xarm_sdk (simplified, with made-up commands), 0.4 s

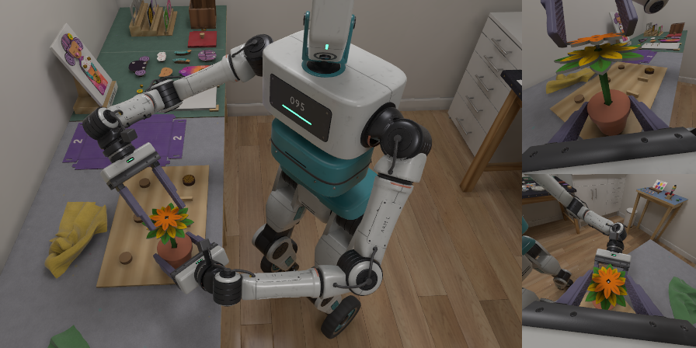R 508 -65 211, -9 74 -67, 99 11 -1, 77. L 508 -67 66, 2 -91 -42, -100 -3 0, 91. Base. Camera 718 528 966, -45 -52 -72, -76 65 0
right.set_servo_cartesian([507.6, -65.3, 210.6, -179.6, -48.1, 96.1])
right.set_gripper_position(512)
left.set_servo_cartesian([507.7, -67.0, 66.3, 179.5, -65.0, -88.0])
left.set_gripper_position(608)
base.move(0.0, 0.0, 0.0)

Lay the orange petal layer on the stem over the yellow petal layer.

right.set_servo_cartesian([507.6, -65.1, 199.1, -179.6, -48.1, 96.1])
right.set_gripper_position(493)
left.set_servo_cartesian([507.8, -66.9, 66.3, 179.5, -65.0, -88.0])
left.set_gripper_position(567)
base.move(-0.1, -0.1, 0.0)
